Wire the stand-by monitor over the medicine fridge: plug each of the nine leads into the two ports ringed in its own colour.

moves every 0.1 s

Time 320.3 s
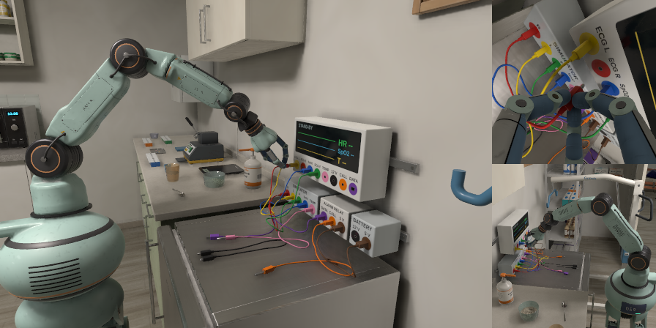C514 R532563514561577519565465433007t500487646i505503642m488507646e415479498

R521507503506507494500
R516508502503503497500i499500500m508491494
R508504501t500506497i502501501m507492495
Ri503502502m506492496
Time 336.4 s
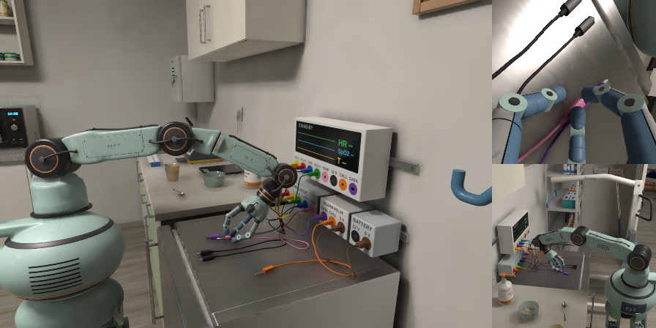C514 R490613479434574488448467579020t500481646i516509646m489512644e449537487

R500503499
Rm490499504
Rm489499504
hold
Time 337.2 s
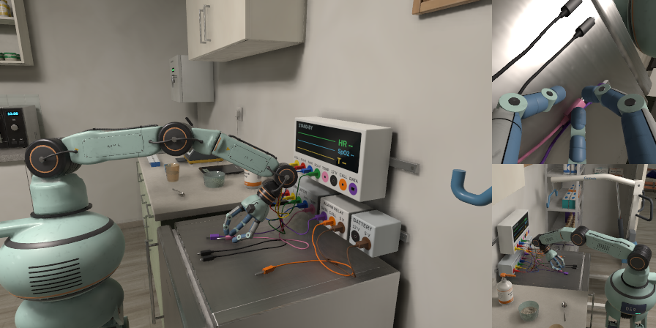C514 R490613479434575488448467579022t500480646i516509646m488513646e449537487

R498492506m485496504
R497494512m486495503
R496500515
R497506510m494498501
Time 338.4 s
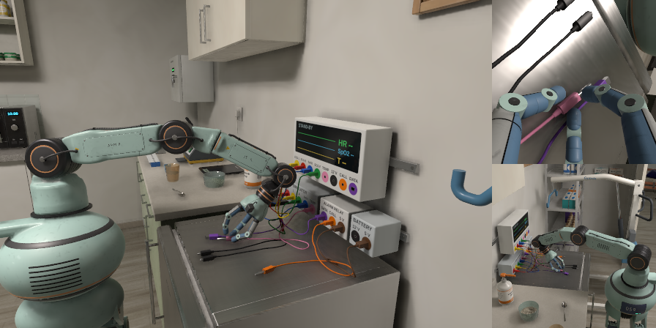C514 R489614481434574488448467579023t500480646i516509646m483510646e449536488

R501502496
R501501497
hold
hold
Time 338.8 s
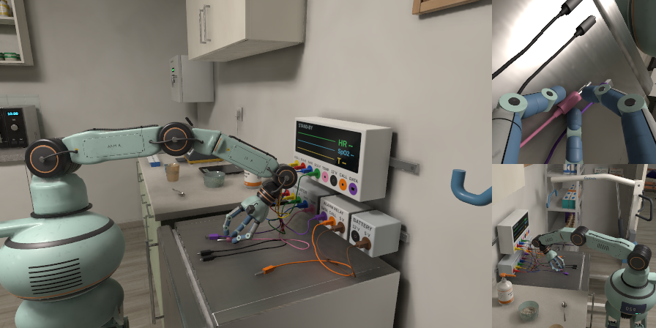C514 R490614479434574488448467579023t500480646i516509646m483510646e449538487

hold
R501501498500504500500
R501502496500507501500
R502502495500508501500
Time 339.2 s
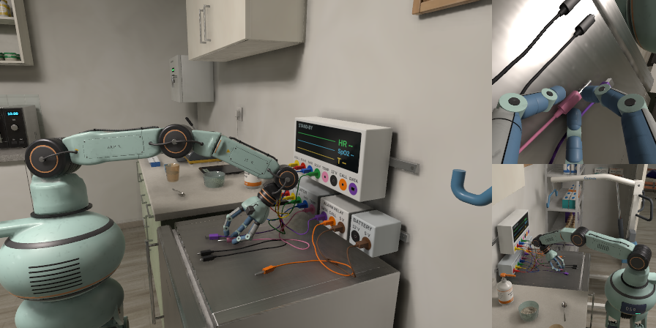C514 R490614479433574491452467582023t500480646i516509646m483510646e450540486

R502501495500508501500t500504500i496498500m504498500
R501501497
R501502501t500504500m504498500
Rt500505500i496498500m504497500
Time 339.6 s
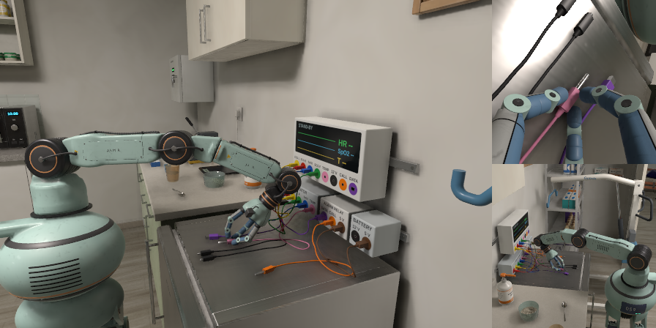C514 R491615478432573496459467585016t500484646i513508647m486508646e450544483

R501501502t500502499i497498499m502498499
R501501501500501500500t500505497i493496496m506496496
Rt500507496i490494494m511493493
R500500500t500508496i491495494
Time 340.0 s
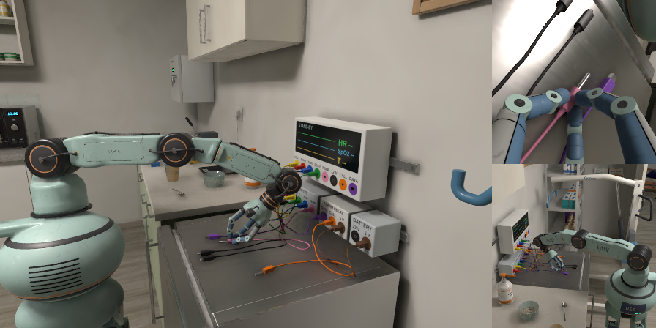C514 R491615478432573496459467585008t500486646i507504644m489508645e450545483

R500499500m509492495
R500493500t500508496i496498498
R500486500t500507497i500500501m506493496
R500483500t500505498i503501502m504493497
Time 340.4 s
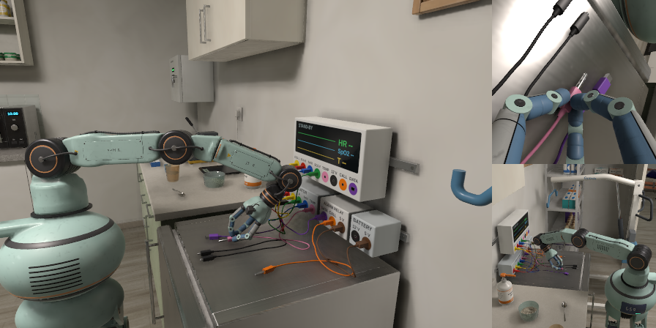C514 R491612478432573496459467585005t500486645i504502642m490508645e450542483

R500484500
R500489500i502501501
Ri499500500m504493497
hold
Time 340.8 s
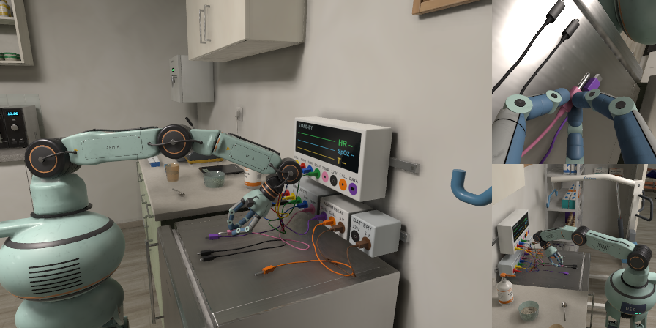C514 R491608478432574496459467585007t500486646i506503643m490508646e450539483

hold
R500486500496505497500t500506497i498499499m505492496
R501472500492511492500
R506467500488518487500t500507497m506492496
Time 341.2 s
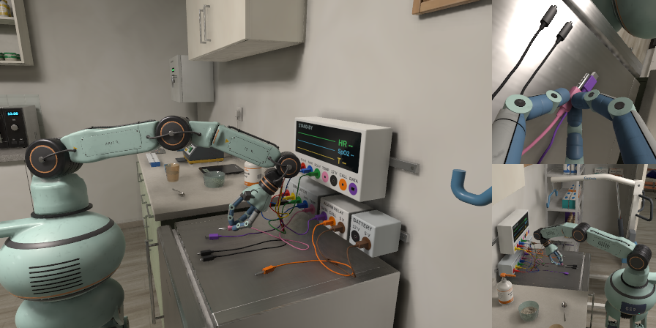C514 R491602478436577497465474590006t500486646i505503643m489507646e448529484

R512471501485524484500i498499499
R516476501485528483500t500508496m506492495
R517479501487529483500t500509496i497498498m507491495
R516482501490527485500m508491494
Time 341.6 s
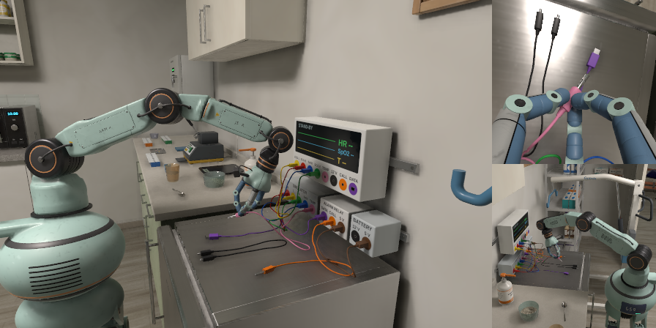C514 R498591479456590501501500600005t500486646i504502642m489507646e442512484

R514486501492524487500
R513488500494522488500
R512489500496521489500
R514488501496525488500
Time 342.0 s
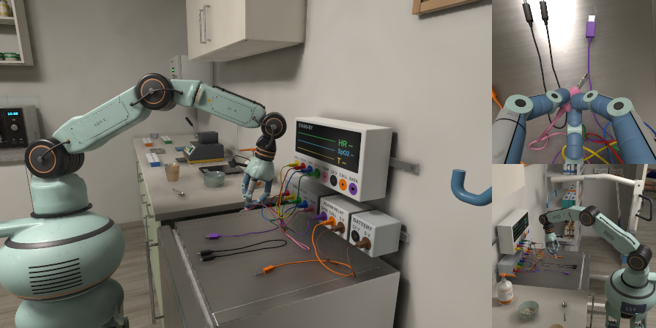C514 R504586479474597504535506593004t500486646i503502642m489507646e437502484

R516486501497530486500i499499499m507490495
R518484501498532485500
R517484502500532486500
R518484501503534486500
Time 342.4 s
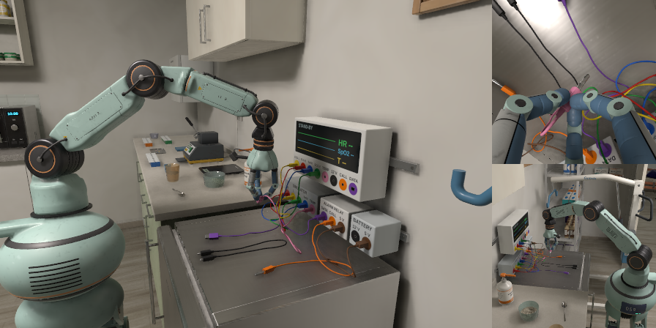C514 R512580480498600507575497566004t500486646i503502641m489507646e431493484

R517485501505533486500
R517485501506533486500
R517485501508532487500
R515487501509529489500
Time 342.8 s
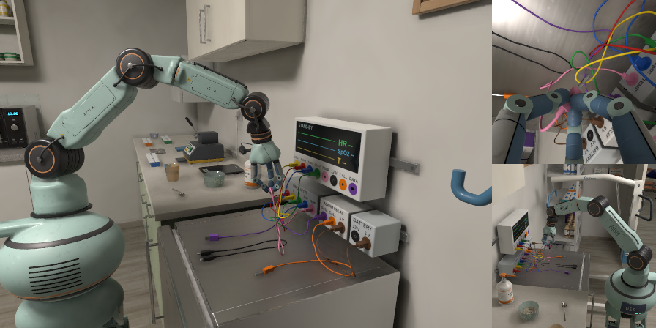C514 R521573480523597511595475521004t500486646i503502641m489507646e425486484

R513489501509525491500t500509495m507489494
R512490501509522491500i500500501
R512490501510521492500
R514489502513524491500
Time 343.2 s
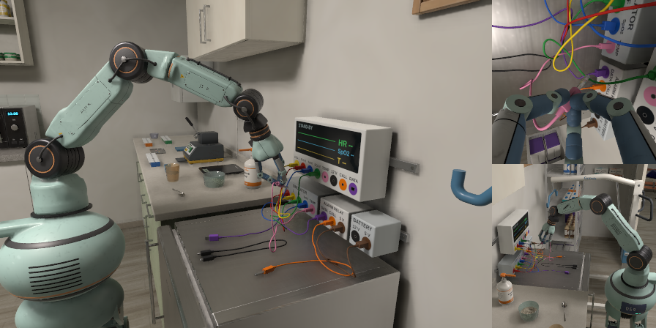C514 R527568481539591514591463483005t500486646i503502642m489507646e421483484

R517488502517527489500
R520488502519528488500
R522490502520526488500
R524497504518520489500
